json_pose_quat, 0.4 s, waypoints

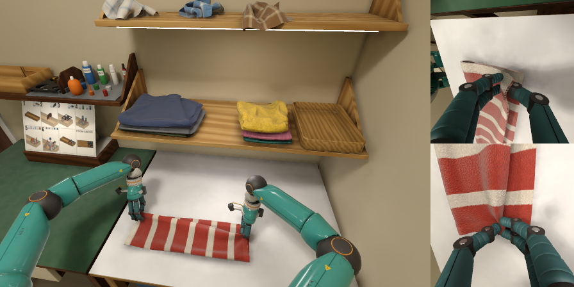R 523 -248 809, -16 9 -98, 99 -1 -16, 0, tips 0 -10 145, 12 3 146, -12 3 146. L 536 190 813, -40 -10 -91, 91 0 -41, 0, tips 0 9 146, 12 -6 147, -12 -6 148. Base. Camera 38 -206 1601, 79 12 -60, 14 -99 -1
{"right": {"position": [0.523, -0.248, 0.809], "rotation": [0.087, -0.708, -0.700, 0.027], "gripper": 0.000, "thumb": [0.000, -0.010, 0.145], "index": [0.012, 0.003, 0.146], "middle": [-0.012, 0.003, 0.146]}, "left": {"position": [0.536, 0.190, 0.813], "rotation": [0.111, -0.682, -0.700, 0.182], "gripper": 0.000, "thumb": [0.000, 0.009, 0.146], "index": [0.012, -0.006, 0.147], "middle": [-0.012, -0.006, 0.148]}, "base": [0.000, 0.000, 0.000]}

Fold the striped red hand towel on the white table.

{"right": {"position": [0.524, -0.248, 0.804], "rotation": [0.089, -0.708, -0.700, 0.030], "thumb": [0.000, 0.017, 0.129], "index": [0.012, -0.017, 0.134], "middle": [-0.012, -0.017, 0.135]}, "left": {"position": [0.538, 0.190, 0.807], "rotation": [0.115, -0.681, -0.699, 0.186], "thumb": [0.000, -0.022, 0.127], "index": [0.012, 0.017, 0.134], "middle": [-0.012, 0.019, 0.133]}}
